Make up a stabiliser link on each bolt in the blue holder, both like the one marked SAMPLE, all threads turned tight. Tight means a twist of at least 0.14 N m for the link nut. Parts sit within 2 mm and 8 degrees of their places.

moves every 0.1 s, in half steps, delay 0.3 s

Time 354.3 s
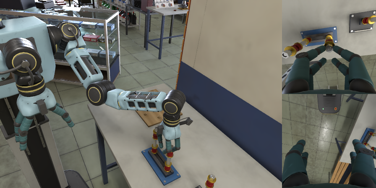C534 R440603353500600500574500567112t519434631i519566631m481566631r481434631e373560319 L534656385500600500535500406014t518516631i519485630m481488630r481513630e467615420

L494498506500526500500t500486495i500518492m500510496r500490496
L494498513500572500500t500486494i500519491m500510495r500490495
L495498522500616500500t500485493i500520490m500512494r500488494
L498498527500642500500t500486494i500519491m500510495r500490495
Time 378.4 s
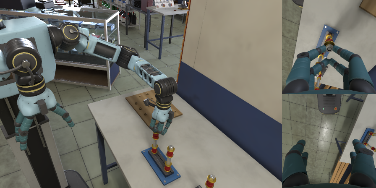C534 R440603353500600500574500567112t519434631i519566631m481566631r481434631e373561319 L529655408500600500570500571012t519515630i519487631m481494628r481506628e489601474

L469498503500664500500
L470498509500664500500
L476498511501638502500t500495498i500508497m500504498r500497498
L484498508501590502500t500499500i500499500m500500499r500500499
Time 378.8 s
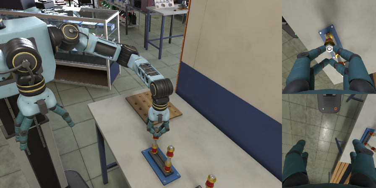C534 R440603353500600500574500567112t519434631i519566631m481566631r481434631e373561319 L525655406500600500600500491012t519515631i519487631m481494628r481506628e490599474

L494496502500520500500t500502500i500498500m500498500r500502500
L504498495500446500500t500504500i500496500m500496500r500504500
L513498491500390500500t500504500i500496500m500496501
L518498491500358500500
